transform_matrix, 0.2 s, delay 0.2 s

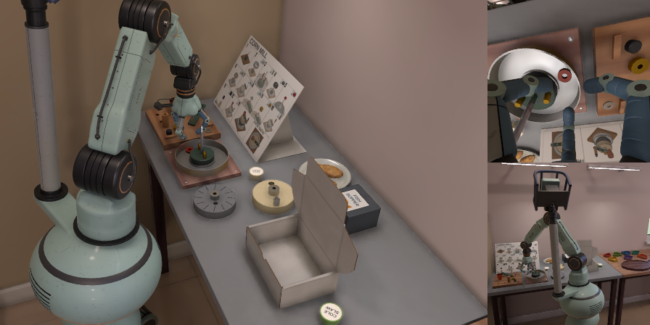R 394 233 89, 0 0 -100, 85 52 0, 48, tips 0 -31 134, 25 15 133, -31 18 137. Base. Camera -474 -962 1082, 55 58 -60, 74 -67 3
matrix: -0.519 0.855 -0.001 0.394 0.855 0.519 0.002 0.233 0.003 0.000 -1.000 0.089; gripper: 0.048; thumb: 0.000 -0.031 0.134; index: 0.025 0.015 0.133; middle: -0.031 0.018 0.137
base: 0.000 0.000 0.000

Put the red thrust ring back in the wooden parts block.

matrix: -0.511 0.859 0.008 0.397 0.859 0.511 0.006 0.237 0.001 0.010 -1.000 0.069; gripper: 0.042; thumb: 0.000 -0.030 0.133; index: 0.025 0.014 0.133; middle: -0.026 0.015 0.133
